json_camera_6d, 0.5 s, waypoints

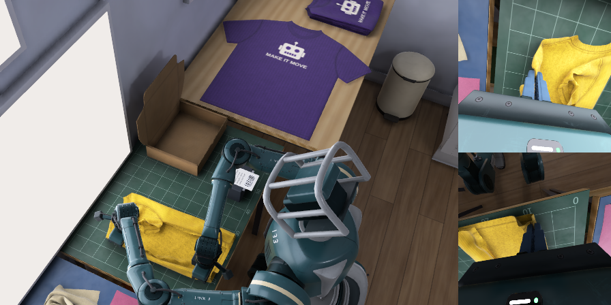R -78 407 1625, -6 60 80, -41 71 -57, 3. L -359 293 1654, -25 52 82, 41 -71 58, 4. Base. Camera 1579, 6 -61 -79
{"right": {"position": [-0.078, 0.407, 1.625], "rotation": [0.910, 0.361, -0.204, -0.410, 0.712, -0.570], "gripper": 0.003}, "left": {"position": [-0.359, 0.293, 1.654], "rotation": [-0.880, -0.474, 0.040, 0.407, -0.708, 0.577], "gripper": 0.004}, "base": [0.000, 0.000, 0.000]}

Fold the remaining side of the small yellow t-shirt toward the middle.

{"right": {"position": [-0.068, 0.388, 1.634], "rotation": [0.910, 0.361, -0.205, -0.411, 0.713, -0.569], "gripper": 0.002}, "left": {"position": [-0.343, 0.262, 1.673], "rotation": [-0.875, -0.484, 0.020, 0.406, -0.709, 0.576], "gripper": 0.002}, "base": [0.000, 0.000, 0.000]}
